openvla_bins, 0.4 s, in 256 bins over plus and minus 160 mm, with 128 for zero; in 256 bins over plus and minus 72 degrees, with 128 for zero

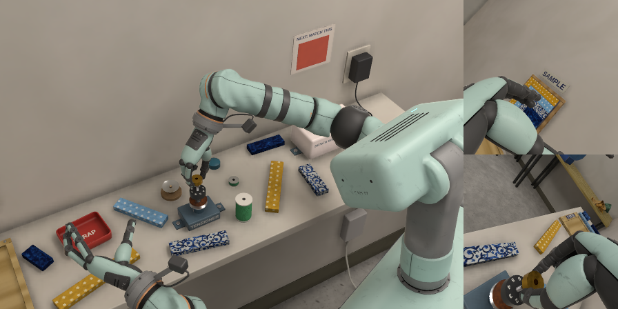R -75 53 1196, 0 74 68, -67 50 -55, 11, tips 13 22 105, 13 53 106, 6 37 53. L -214 119 922, -25 -73 64, 95 -5 32, 81, tips 13 10 103, 18 -89 104, 3 -89 105. Camera 974, 0 -73 -68

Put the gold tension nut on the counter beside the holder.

129 127 129 128 130 130 0 128 128 128 128 128 128 128 128 128 128 128 128 128 128 128 255 128 128 128 128 128 128 128 128 128
